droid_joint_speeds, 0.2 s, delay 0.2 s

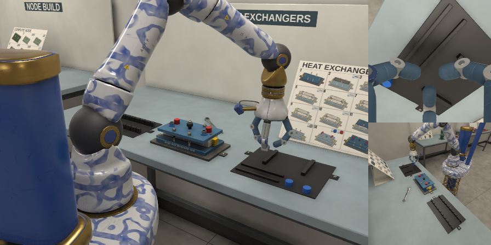R joints 30 30 -27 99 16 55 -51, 357 -363 92, 0 0 -100, 98 -21 0, 26, tips 0 -21 133, 18 11 132, -18 10 133. Torso joints 504. Base. Camera -546 -354 496, 91 24 -35, 25 -97 -1

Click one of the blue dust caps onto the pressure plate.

[0.24, 0.26, 0.05, -0.02, 0.15, -0.24, -0.13, 0.82, 0.000, 0.000, 0.000, 0.000, 0.000, 0.000, 0.000, 0.000, 0.000, 0.000, 0.000, 0.000, 0.00]
